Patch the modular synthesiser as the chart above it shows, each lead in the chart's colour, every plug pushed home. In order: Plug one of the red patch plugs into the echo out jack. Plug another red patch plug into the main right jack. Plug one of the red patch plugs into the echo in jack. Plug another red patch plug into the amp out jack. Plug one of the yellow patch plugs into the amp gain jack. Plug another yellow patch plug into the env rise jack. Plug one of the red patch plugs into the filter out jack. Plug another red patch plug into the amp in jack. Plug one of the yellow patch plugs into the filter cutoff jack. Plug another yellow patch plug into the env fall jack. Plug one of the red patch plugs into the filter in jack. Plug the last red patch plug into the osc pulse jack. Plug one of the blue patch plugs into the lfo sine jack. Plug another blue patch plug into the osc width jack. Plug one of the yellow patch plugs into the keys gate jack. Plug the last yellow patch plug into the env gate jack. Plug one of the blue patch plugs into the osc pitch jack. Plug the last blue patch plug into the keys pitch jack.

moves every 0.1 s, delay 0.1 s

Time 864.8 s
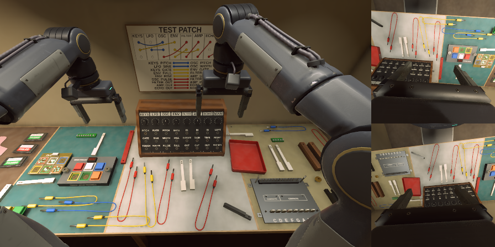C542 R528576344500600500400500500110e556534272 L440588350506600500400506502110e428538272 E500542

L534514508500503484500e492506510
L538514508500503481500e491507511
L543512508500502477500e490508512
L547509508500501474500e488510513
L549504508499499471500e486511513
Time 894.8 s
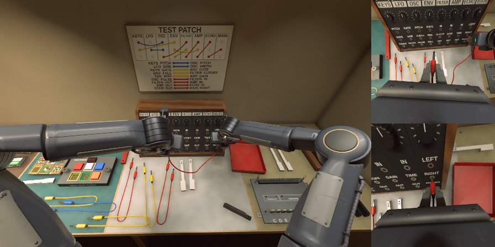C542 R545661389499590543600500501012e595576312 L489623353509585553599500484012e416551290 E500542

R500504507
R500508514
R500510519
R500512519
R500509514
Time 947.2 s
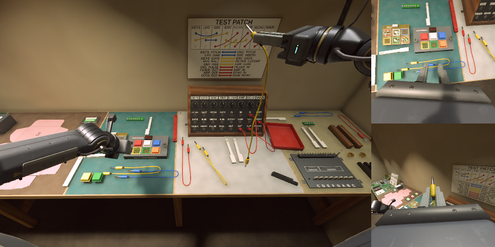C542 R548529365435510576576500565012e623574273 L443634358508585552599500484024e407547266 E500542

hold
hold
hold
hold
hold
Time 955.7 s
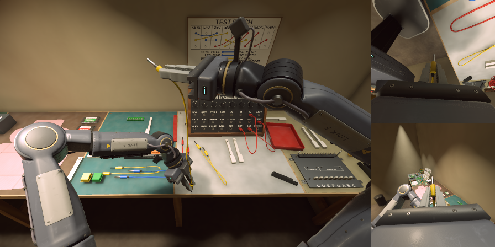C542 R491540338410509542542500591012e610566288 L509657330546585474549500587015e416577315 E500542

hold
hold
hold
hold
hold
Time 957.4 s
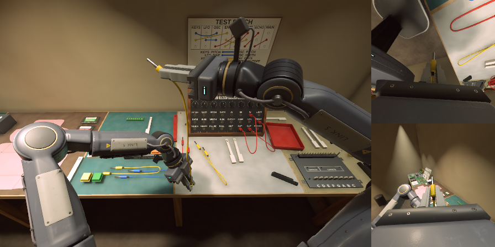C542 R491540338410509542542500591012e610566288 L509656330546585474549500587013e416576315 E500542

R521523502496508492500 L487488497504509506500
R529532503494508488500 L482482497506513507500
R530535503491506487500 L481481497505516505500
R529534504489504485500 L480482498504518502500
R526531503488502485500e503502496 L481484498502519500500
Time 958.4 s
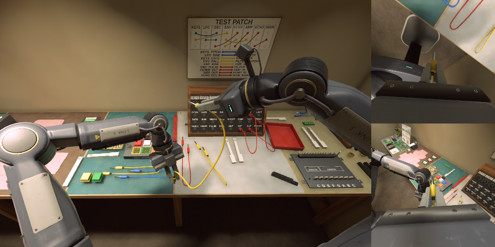C542 R514568342433559546559504581012e615565277 L492641329525590463587496548013e413572310 E500542

R516522501491514489500 L482486502502519500500
R516522501492515490500 L482486502504518501500
R516522500493516491500 L482486502507517502500
R517523500494517493500 L482486503510514503500
R519527501495518495500 L482487504513512504500
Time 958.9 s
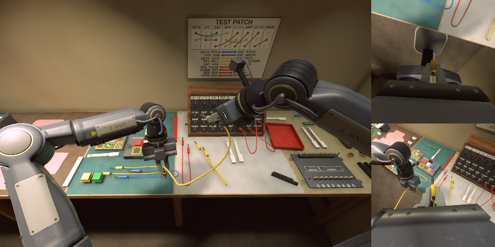C542 R523580343458576549578503562012e609555268 L483635330511593464598495517013e412572309 E500542

R523534501498519497500e494490479 L482488505516509503500
R527541501501518498500e499495478 L483489505517507503500
R529546501503514499500e506502481 L485489504518504503500
R530548501503511500500e508505485 L487491505519502502500
R529547501499511499500e499499490 L487492505520501502500
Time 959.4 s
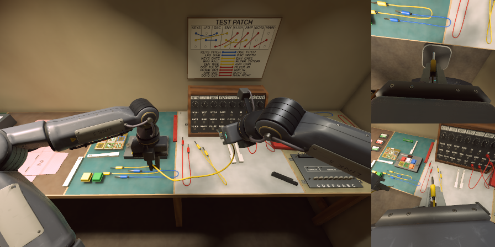C542 R536601345477578558593500536012e607551258 L475629333502600492600498503013e408563298 E500542

R525544500494511498500e487489496 L487492505519500502500
R520538499492511497500 L487492506519500501500
R516529499492509498500 L487492507519501501500
R509515499495505499500 L486492508519502500500e496486463
R504504499 L485492509518504500500
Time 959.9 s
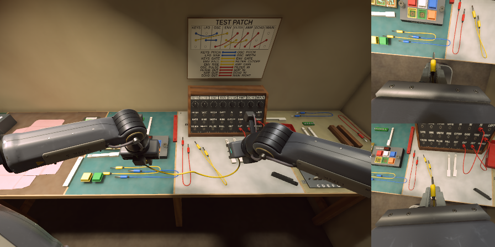C542 R548621345490584553598500519012e602547257 L468625337500596526600500502013e406552280 E500542

L482492511516507500500
L482492513514510500500
L483493513512511499500
L486494510509509499500
L492496506505505499500
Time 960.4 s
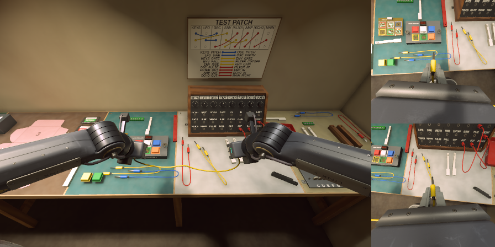C542 R548621345490585553598500518012e601547257 L459622344507586550599500487013e402549263 E500542

R500500499
L500500499501500500500
hold
hold
hold
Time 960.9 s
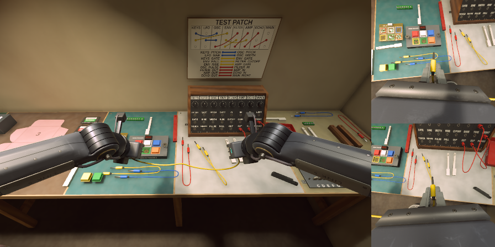C542 R548621345490584553598500518012e601547257 L458621345509585553599500484013e400551260 E500542

R500499499 B502499500
B509494500
B520485500
B532476500
B542469500
L503500503 B546466500
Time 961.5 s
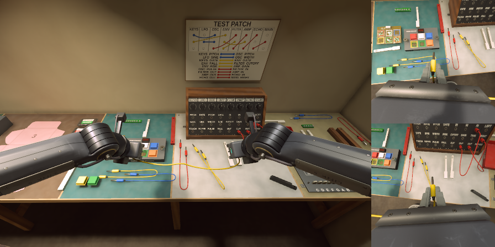C542 R548621346490584553598500518012e602547259 L458621345509584553599500484013e401551262 E500542

B547466500
B544468500
B536474499
B525482499
B512491500
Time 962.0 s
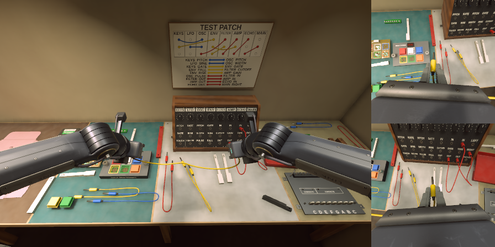C542 R548621345490585552598500518012e601547256 L458621345508585552599500484013e399551259 E500542

hold
hold
hold
hold
hold
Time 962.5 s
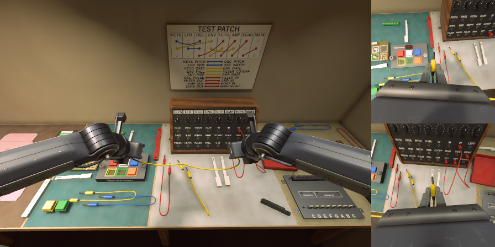C542 R548621345490584553598500518012e602546258 L458621345509585553599500484013e400551261 E500542

hold
hold
R512500502 L512504505500499500500e507498517
R524500507 L525509512499498500500e510501537
R535501511 L537512517499498500500e509511556
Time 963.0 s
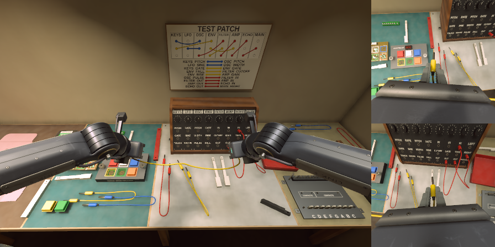C542 R548621345490584553598500519012e602547257 L458621345508585552599500484013e401551263 E500542

R540500513 L541515519499498500500e512518565
R544500513 L546517521499497500500e524515565
R546500514 L549517522498497500500
R546501513 L549516521499497500500
R545501514 L548517521499497500500
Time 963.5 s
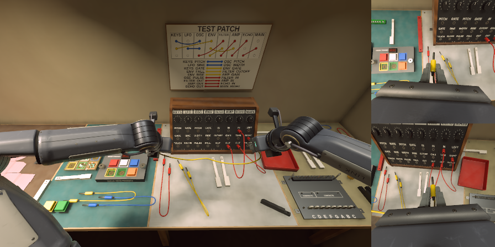C542 R570622353490585552598500519012e614557255 L481630357505587550599500490013e410558294 E500542

R541500512 L549518522499498500500
R534500510 L549518523498498500500
R521500506 L548517522499497500500e547526536
R509499502 L549517522499497500500
L548518523499497500500
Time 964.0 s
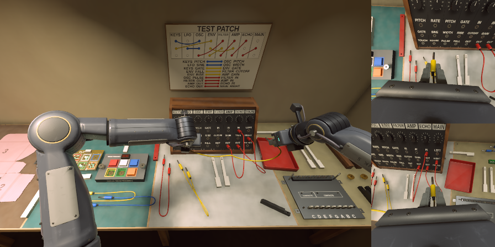C542 R589623359490585552598500518012e621566254 L506640369502588547600500495013e433569317 E500542

L548518523498497499500
L543518524499497499500
L536520525500498499500
L523522525500499499500
L511522523
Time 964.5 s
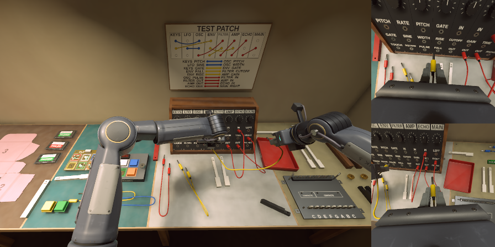C542 R590622359490585553598500518012e621566254 L530651381499589545600501501013e459583327 E500542

L502515516
L499506507
hold
hold
hold
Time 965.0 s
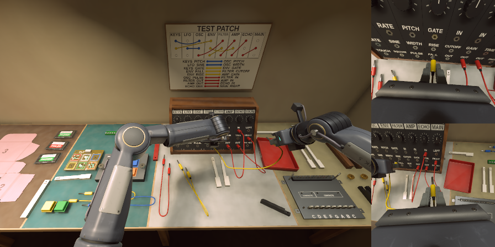C542 R590622359490585553598500518012e621566254 L533658388500590545600500501013e464590329 E500542

hold
hold
R498498500 L498498499
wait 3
L498502504
L498504509
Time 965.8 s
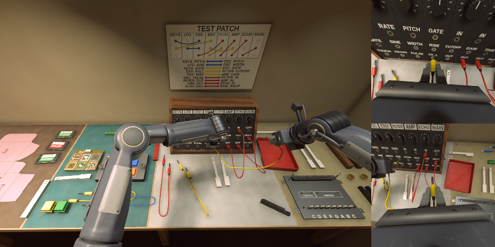C542 R589622359490585553598500518012e621566254 L533658389500590545600500501013e463589329 E500542

L498505511500499500500
L499504509
L498503505
hold
hold
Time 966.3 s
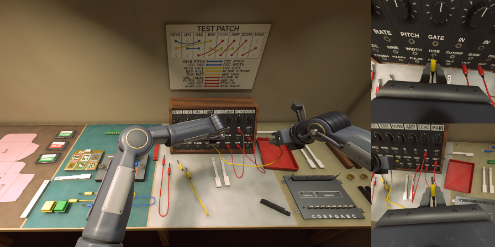C542 R589622359490585553598500518012e621566254 L532660393500590545600500501013e465592330 E500542

L498504506
L498508513
L498510517
L498510517
L498509515
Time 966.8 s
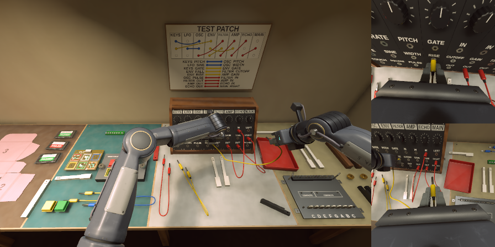C542 R589622359490584553598500518012e621566255 L533662398499590544600500501013e467595331 E500542

L498506509
L498504505
L498501501
L498501500
hold
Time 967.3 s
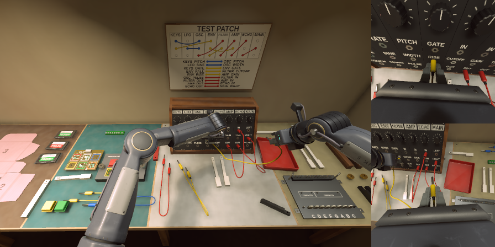C542 R590622359490585552598500518012e621566255 L533662398499590544600500501013e468596330 E500542

hold
hold
L498501501501500500511
hold
hold
hold
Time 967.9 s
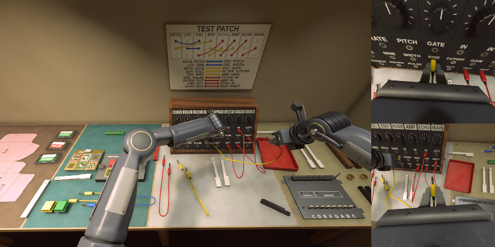C542 R589622359490584553598500518012e621566255 L532662398499590544600500501013e467596330 E500542

R497499500 L499497498
R489499508498501499500 L500483491
R479499519497503499500 L499469484
R471499528496504499500 L494461476501501500500
R467500534496505499500 L487459469501502500500
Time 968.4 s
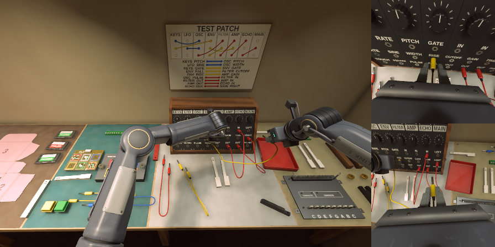C542 R585622363491586550599500517012e619564261 L532657395499589545600500501024e466592329 E500542

R466501536495506499500 L478465464502504500500e463469491
R467501537495506499500 L471474461502505500500
R468502538494508500500 L466481460502505500500
R470505538494509500500 L464482460503506500500
R473514535495507500500 L464484460503506500500
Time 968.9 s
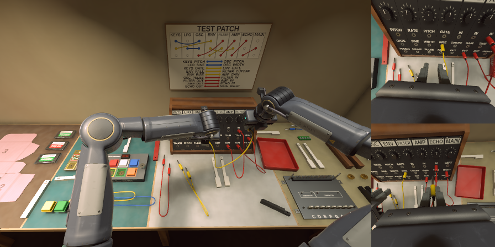C542 R569624382497591542600500505012e610567289 L521641377503588548600500494024e447575323 E500542

R477523528497504500500 L464485461502506500500
R485535510499500500500e494521522 L469486465502505499500
R493542492501497499500e508517505 L475489472502504499500
R499545481 L486494483
R500543482
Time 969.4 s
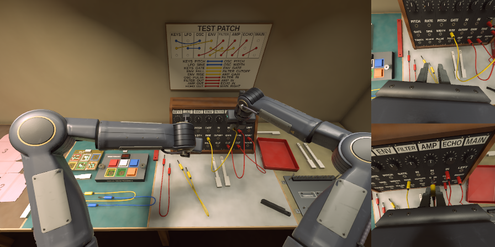C542 R560638392500593537600500500012e604576305 L505634359508585552599500485024e427562309 E500542

R500538493 L499500499
R499527504
R499515506
hold
hold
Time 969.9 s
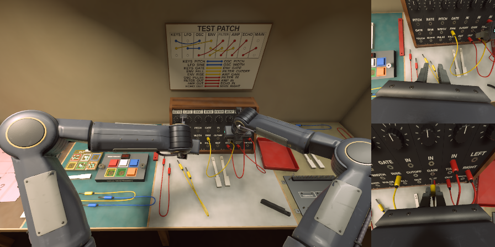C542 R560655390500593537600500501012e606582307 L504633358509585552599500484024e426562308 E500542

hold
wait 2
R500499499
hold
hold
R500502503
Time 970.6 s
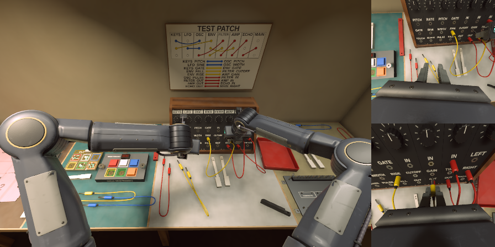C542 R560655390500593538600500501012e606582307 L504633358509585552599500484024e426562308 E500542

R500506508
R500507510
R499506509
hold
R499500501
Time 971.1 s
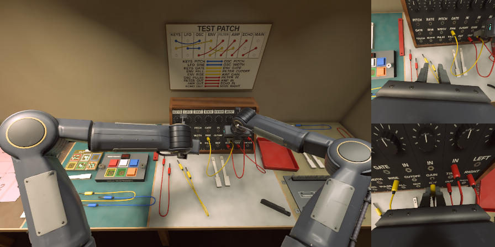C542 R560658394500593537600500501012e605585309 L504633358509585552599500484024e426562308 E500542

hold
hold
R500503506
R500507514
R500510518
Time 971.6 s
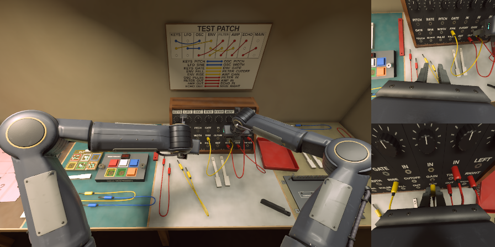C542 R560659395500593537600500501012e604586311 L504633358509585552599500484024e426562309 E500542

R499510517
R500507512501500500500
R500505509
R501503505
R501501501
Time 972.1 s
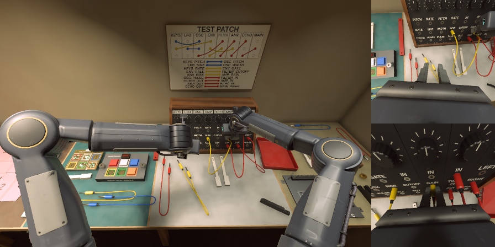C542 R560661400500594535600500501012e601590316 L504633359509585552599500484024e426562310 E500542

R500500500
hold
hold
R500500501502500500512
hold
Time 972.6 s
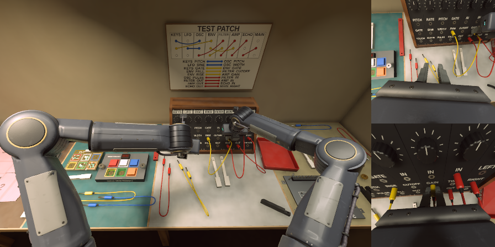C542 R560661399500593536600500501012e602588314 L504633358509585552599500484024e426562309 E500542

hold
hold
R499496498 L498500499
R499485493 L490509500503498500500
R500472488 L480520501507496499500e491504500
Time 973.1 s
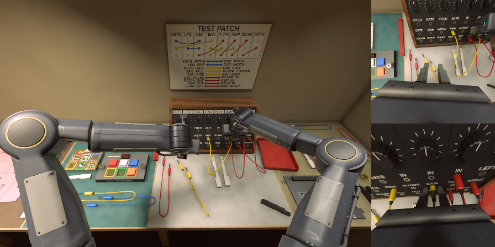C542 R560661399500593537600500501024e602588313 L504633358509585552599500484024e425562308 E500542

R500461483e506480485 L472530502510494499500e489508501
R499458479e507479481 L469534502511493499500e490511505
R500460471502498500500 L467537503511493499500e491516508
R501466464503496501500 L466537503512493499500e491520512
R502477458505495501500 L467537504512493500500e492528517
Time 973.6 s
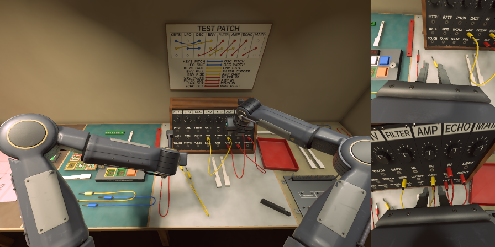C542 R560643390499592539600500502024e606577303 L490648359504575566600500494024e421566309 E500542

R502486454507494501500 L470536506511493500500e492535519
R503491452507493500500 L476537511509494500500
R503492452507492501500 L481537515507496500500
R502493460506493501500 L489531517
R501495468504495501500 L493525516502499500500
